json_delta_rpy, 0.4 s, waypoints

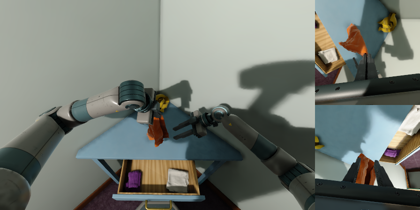R 509 -103 929, 1 71 -71, -100 2 0, 44. L 512 -4 1095, 38 -30 -88, 90 -10 42, 2. Base. Head 0 49. Camera 134 -1 1597, 66 0 -75, 0 -100 0

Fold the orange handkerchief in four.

{"right": {"position": {"x": -2.0, "y": 2.0, "z": -4.0}, "rotation": {"roll": 7.4, "pitch": -0.4, "yaw": -2.6}}, "left": {"position": {"x": 0.5, "y": -0.7, "z": 0.7}, "rotation": {"roll": -0.2, "pitch": 0.3, "yaw": -0.1}, "grip": 0.00}, "base": {"forward": -0.1, "left": 0.0, "turn_left": 0.0}}
